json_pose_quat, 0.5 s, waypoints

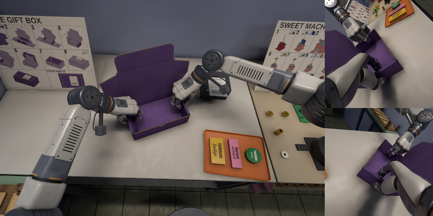R 620 -83 51, 1 1 -100, -11 99 1, 3, tips 17 37 124, 25 55 125, 9 55 124, -10 43 56, -22 42 51. L 614 132 42, 1 -1 -100, -4 100 -1, 15, tips 16 -28 124, 24 -58 124, 7 -59 123, -10 -43 56, -21 -42 51. Camera 314 118 631, 47 -18 -87, -31 -95 3
{"right": {"position": [0.620, -0.083, 0.051], "rotation": [0.006, -0.054, 0.998, 0.004], "gripper": 0.003, "thumb": [0.017, 0.037, 0.124], "index": [0.025, 0.055, 0.125], "middle": [0.009, 0.055, 0.124], "ring": [-0.010, 0.043, 0.056], "little": [-0.022, 0.042, 0.051]}, "left": {"position": [0.614, 0.132, 0.042], "rotation": [0.006, -0.020, 1.000, -0.006], "gripper": 0.015, "thumb": [0.016, -0.028, 0.124], "index": [0.024, -0.058, 0.124], "middle": [0.007, -0.059, 0.123], "ring": [-0.010, -0.043, 0.056], "little": [-0.021, -0.042, 0.051]}}

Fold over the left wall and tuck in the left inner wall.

{"right": {"position": [0.619, -0.086, 0.038], "rotation": [0.001, -0.056, 0.998, -0.001], "gripper": 0.000, "thumb": [0.020, 0.072, 0.106], "index": [0.020, 0.038, 0.117], "middle": [0.005, 0.040, 0.116], "ring": [-0.011, 0.042, 0.056]}, "left": {"position": [0.616, 0.135, 0.027], "rotation": [-0.001, -0.020, 1.000, 0.009], "gripper": 0.000, "thumb": [0.019, -0.061, 0.111], "index": [0.021, -0.042, 0.118], "middle": [0.005, -0.045, 0.117], "ring": [-0.010, -0.044, 0.056]}}
